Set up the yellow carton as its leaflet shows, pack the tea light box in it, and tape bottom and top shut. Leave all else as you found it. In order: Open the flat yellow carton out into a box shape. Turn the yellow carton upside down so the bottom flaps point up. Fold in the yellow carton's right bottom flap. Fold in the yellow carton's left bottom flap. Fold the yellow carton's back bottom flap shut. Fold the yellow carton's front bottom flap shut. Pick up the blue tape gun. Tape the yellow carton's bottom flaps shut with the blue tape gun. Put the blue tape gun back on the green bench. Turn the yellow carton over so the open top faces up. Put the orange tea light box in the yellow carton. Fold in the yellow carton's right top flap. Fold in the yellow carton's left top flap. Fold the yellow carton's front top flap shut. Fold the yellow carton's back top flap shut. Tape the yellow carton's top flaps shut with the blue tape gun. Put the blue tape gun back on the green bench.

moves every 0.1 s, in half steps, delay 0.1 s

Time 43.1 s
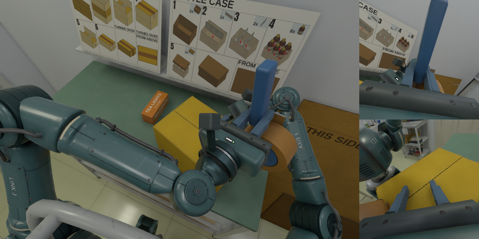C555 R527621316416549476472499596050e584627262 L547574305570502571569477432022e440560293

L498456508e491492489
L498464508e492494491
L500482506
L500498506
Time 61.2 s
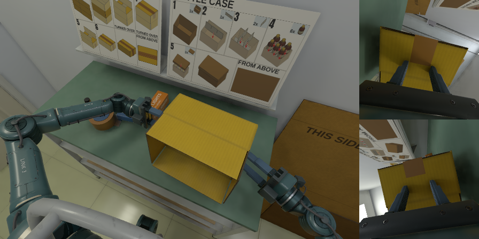C555 R553635304439509579491598482051e607629188 L495635338591501459510402518050e386615318

R488506498455512526500 L509514498462480537500
R490506499455514526500 L511514497464484537500
R490508499455514526500 L511516499465486542500e501478496
R490510499455516526500 L511516499464488544500e508478500
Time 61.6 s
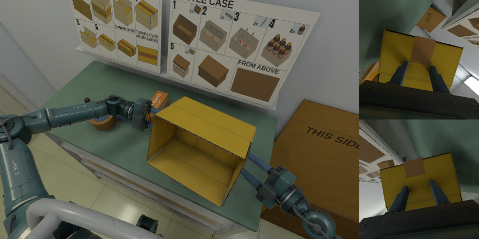C555 R553637303444526579473584453051e607625188 L495637340594515470528416546050e383610315

R488510498455518526500 L513514500465490546500e519472506
R488510497453518526500 L513516500467494547500e530468511
R489512495452518528500 L515518500469498549500e543466517
R488516497454520528500 L515522500470502552500e554468522
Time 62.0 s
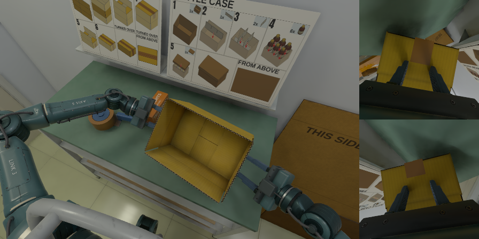C555 R552640301447543573454557432051e607623191 L496640342588536471546442567050e387605316

R488520497454520528500 L516526503472506552500e567474528
R488524497454518528500 L516528501473508550500e579474530
R488528497457516527500e503488526 L516532501473510550500e590476529
R488530497459516525500 L517532499475512549500e591490529
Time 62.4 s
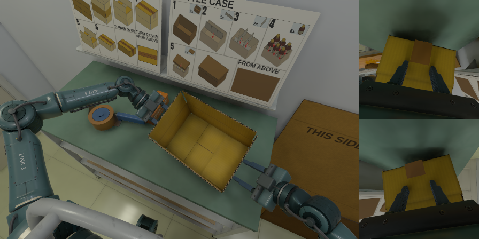C555 R550645299446557562438523425050e608621195 L498645345571558460562476575051e401600321

R488530498467514521500 L515534498480512540500
R489530501476512518500 L512532495485510529500
R493528502486508511500 L509528490491508516500
R494522505494506507500 L510522488496508507500
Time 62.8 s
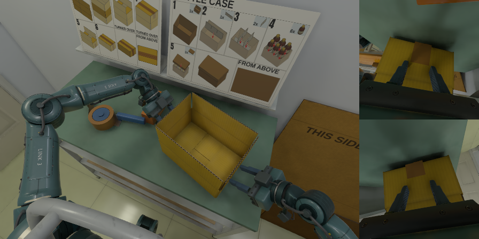C555 R549652297443562554432501427050e608620198 L499652346556567451567498574051e413600325

R496514507 L508518488
R496508507 L506512487
R496504507
L506504487
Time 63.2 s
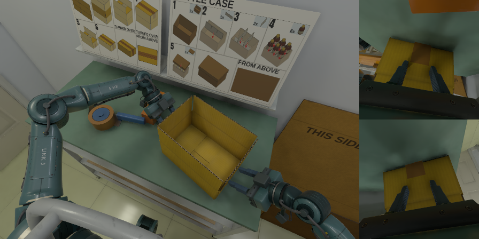C555 R549654297443562554431500427050e608621198 L500654346554568451568499573051e414601325

hold
hold
R501496504 L502500492498504499530
R506490500502502501500 L497494497498506499500
R516480488501498496500 L485484508500508500500
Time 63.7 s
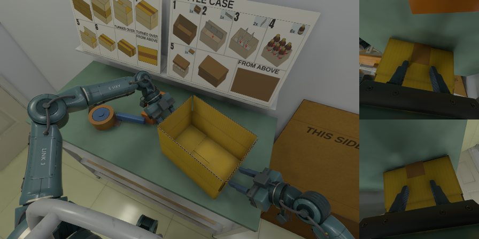C555 R549653297443562554431500427050e608621197 L499654346554567449569499573060e414601325

R524466474502490492500 L473472521506512502500
R531446465501474482500 L464456531513520504500
R537430461500460473500 L460446536522528504500
R535418460500446465500 L457440539528536504500
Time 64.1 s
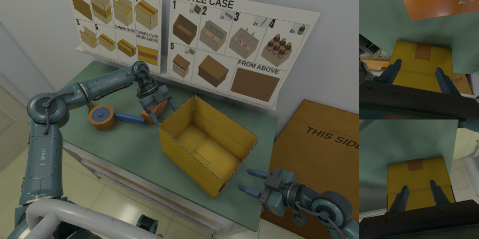C555 R556643291442568545445508417050e608619195 L493645352546573449578495562080e417598325

R533414460502438459500 L457440539532542505500
R529422465504430457500 L461450539538544507500
R525436472504426457500 L465464540541544508500
R516452480506420460500e491456564 L470482543548544508500
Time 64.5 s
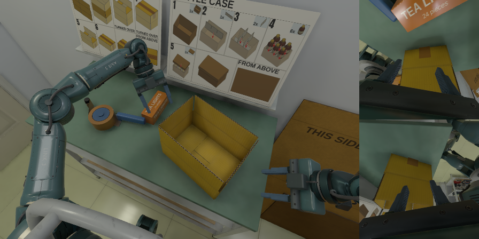C555 R562627283450584521494520402050e608611205 L484635360528587459593486533080e423593323

R510464486509418461500e487458565 L476496545552544507500
R509472492511416462500e485462558 L481502544553544505500
R508476494511414462500 L480504546555544506500
R509476497509414461500e479456542 L482504547555544506500e464484489
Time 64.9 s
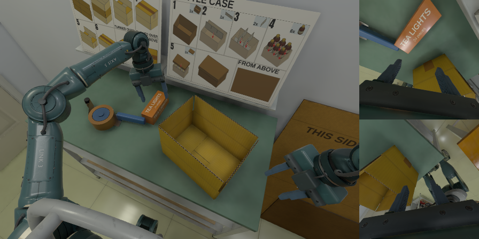C555 R564621281469595502556520420050e605603217 L480635370515598489599485495080e421587320

R509476498509416463500e476442524 L484502545553542505500
R508478500510424467500e474436505 L486500542549538504500
R508480500509436471500e477444493 L487498536543534504500
R506486500506454479500e480456490 L493498525530524503500
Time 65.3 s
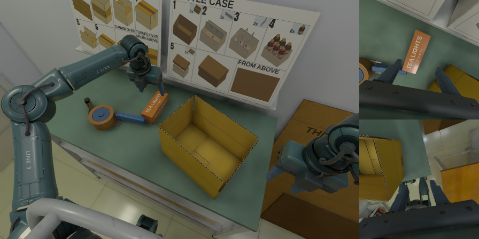C555 R566616281494600498593505462050e600591220 L477635378512597520593496464080e413585318

R502492501503470488500e486470490 L495498515518514501500
R502496501502486494500 L498502508508506500500
hold
hold
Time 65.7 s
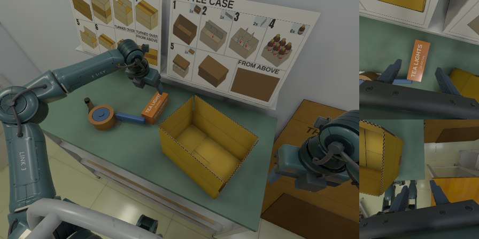C555 R566615281500600499597500476050e598587219 L476635380513595528591500457080e411585317

L500500500500500500500
R500502500
R500512500e501510498 L500510500e498510499
R500526500e500526500 L501526498e500526500
R500538500e500540500 L500540500e500540500
R500540500e500542500 L500540500e500542500
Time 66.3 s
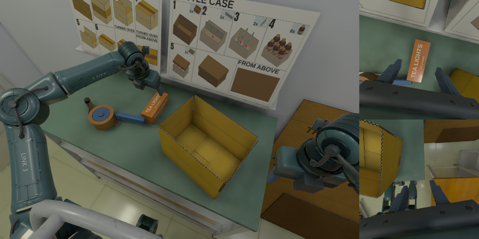C555 R566619281500600499597500475050e598592219 L476638380513595528590500457080e411590317

R500530500e500530500 L500528500e500532500
L500512500
L500502500
R500500500
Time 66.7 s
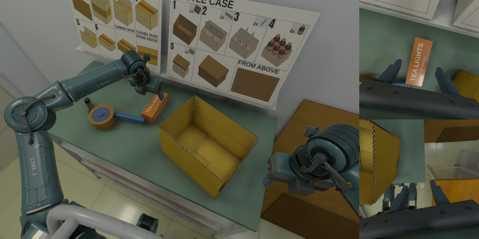C555 R566623281500600499597500475050e598596219 L476643380513595528590500457080e411594317

hold
hold
L502512501
L502528501
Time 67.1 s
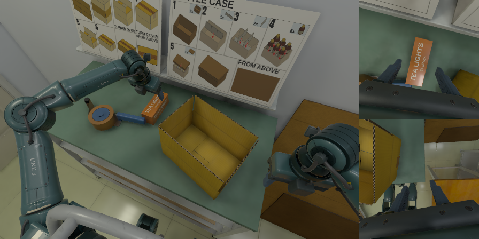C555 R566624281500600499597500475050e598596219 L476643380513595528590500457080e411594318

L502548501500502500500
L502560499e492532514
L502564499e491536516
L500562500
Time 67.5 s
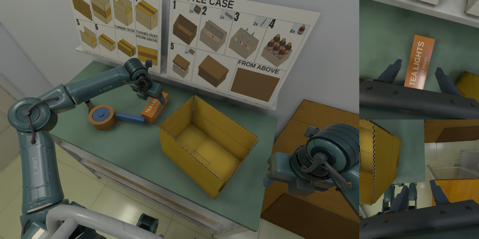C555 R566624281500600499597500475050e598596219 L477654380514595528590500457080e409600320

L500552500
L500544500
L500530500
L500518500
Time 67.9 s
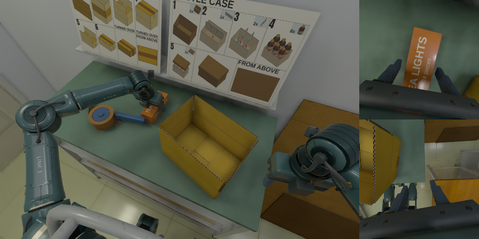C555 R566624281500600499597500475050e598596219 L477664380514595528590500457080e409603322

L500508500
hold
hold
hold
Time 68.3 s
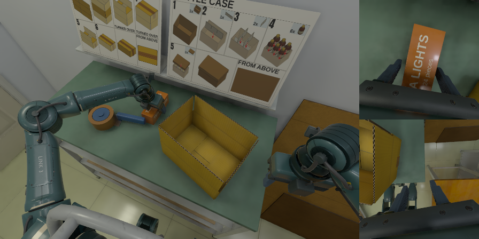C555 R566624281500600499597500475050e598596219 L477666380514595528590500457080e409604322

L500498500499500502468
hold
L500500500
hold
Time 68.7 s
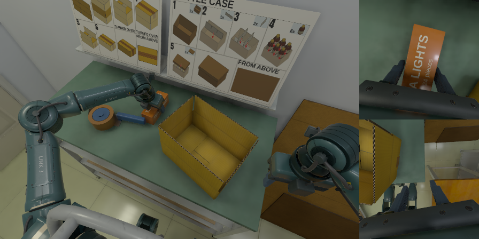C555 R566624281500600499597500475050e598596219 L477666380513595528590500457057e409603322

hold
hold
hold
L500500500500500500493
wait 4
R500498500502492501500 L500492500
R499496502504484501500e498494491 L500482500
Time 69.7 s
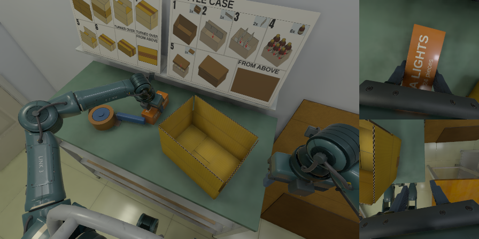C555 R566624281500600499597500476050e598596219 L477666380513595527590500457055e409603322

R499494504508472502500e498492485 L500464500
R499490504512458503500 L501448498
R499486504513446506500 L497432491
R498486506515440506500 L494420479
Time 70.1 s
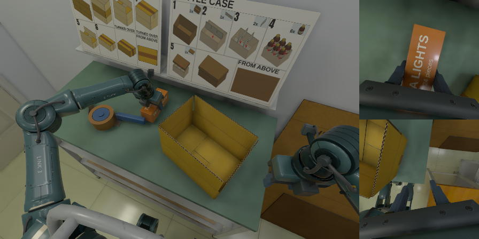C555 R566622282498600505600502500050e598596216 L477658380513595527590500457055e409600320

R496484505517436505500 L486410469500506500500
R496484505517436505500e510514488 L486404462500512500500
R496486505517438505500e507512490 L489394466500522500500
R496488505517442507500 L494390471500530500500
